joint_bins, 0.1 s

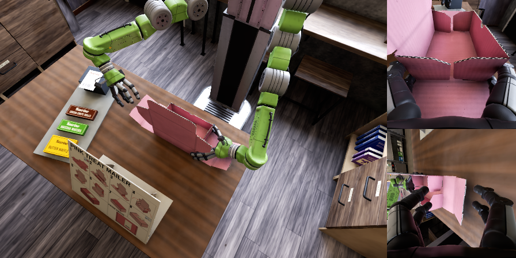R joints 30 12 66 6 86 -118 100, 578 -273 100, 22 71 -67, 9 -70 -71, 86, tips 19 -51 147, 18 51 147, -18 52 147, -18 -51 147. L joints 16 15 41 15 101 -117 15, 544 104 27, 1 -91 -42, -100 -1 0, 126, tips 18 83 139, 18 -84 139, -18 -83 141, -18 84 140. Torso joints 690. Base. Camera 899 242 880, -40 -21 -89, -52 85 3

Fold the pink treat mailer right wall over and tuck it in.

128 128 128 128 128 128 128 175 128 128 128 128 128 128 128 128 128 128 128 128 128 128 128 128 128 128 128 255 128 128 128 128 128 128 128 128 128 128 128 128 128 128 128 128
